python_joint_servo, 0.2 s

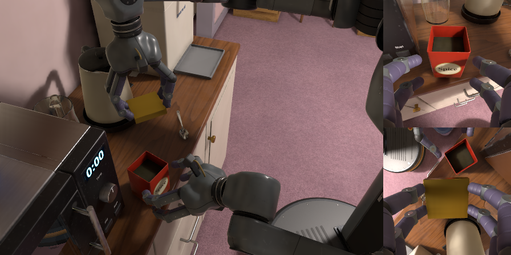R joints 82 45 -66 77 -92 107 -159, 653 -202 228, -8 12 -99, 98 19 -6, 70, tips 22 -45 176, 22 44 176, -22 45 176, -22 -45 176. L joints 7 7 -15 111 -143 68 -120, 632 -63 78, 54 -62 -58, -75 -66 0, 87, tips 22 53 176, 22 -53 176, -22 -53 176, -22 53 176. Torso joints 581. Camera 679 405 745, -16 -69 -71, -97 22 0
right.servo_j([1.432, 0.787, -1.152, 1.344, -1.597, 1.867, -2.771])
right.gripper.move(0.070)
right.move_thumb(0.022, -0.045, 0.176)
right.move_index(0.022, 0.044, 0.176)
right.move_middle(-0.022, 0.045, 0.176)
right.move_ring(-0.022, -0.045, 0.176)
left.servo_j([0.126, 0.129, -0.256, 1.939, -2.499, 1.181, -2.093])
left.gripper.move(0.087)
left.move_thumb(0.022, 0.053, 0.176)
left.move_index(0.022, -0.053, 0.176)
left.move_middle(-0.022, -0.053, 0.176)
left.move_ring(-0.022, 0.053, 0.176)
torso.move(0.581)

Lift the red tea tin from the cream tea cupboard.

right.gripper.move(0.055)
right.move_thumb(0.022, -0.020, 0.170)
right.move_index(0.022, 0.007, 0.166)
right.move_middle(-0.022, 0.007, 0.166)
right.move_ring(-0.022, -0.007, 0.166)
left.servo_j([0.155, 0.094, -0.290, 1.849, -2.534, 1.121, -2.100])
left.gripper.move(0.079)
left.move_thumb(0.022, 0.050, 0.176)
left.move_index(0.022, -0.047, 0.176)
left.move_middle(-0.022, -0.047, 0.176)
left.move_ring(-0.022, 0.047, 0.176)
